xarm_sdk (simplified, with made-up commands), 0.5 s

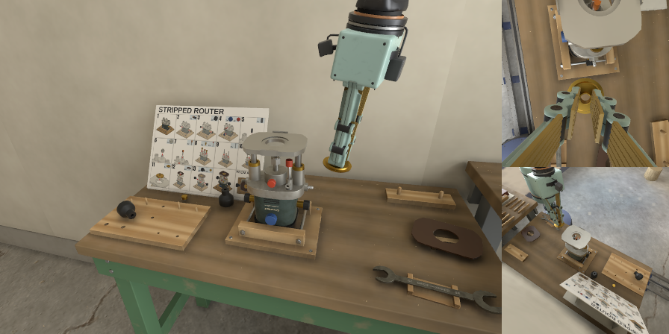R 712 -53 1017, 18 -1 -98, 30 -95 6, 18. Base. Camera 397 441 1276, 70 -55 -45, -64 -76 -6
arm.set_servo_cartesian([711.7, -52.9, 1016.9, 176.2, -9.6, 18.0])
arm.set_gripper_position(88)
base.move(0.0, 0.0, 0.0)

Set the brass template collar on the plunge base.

arm.set_servo_cartesian([798.2, -25.2, 1096.5, 177.3, -7.6, 18.1])
arm.set_gripper_position(52)
base.move(-0.1, 0.0, 0.0)
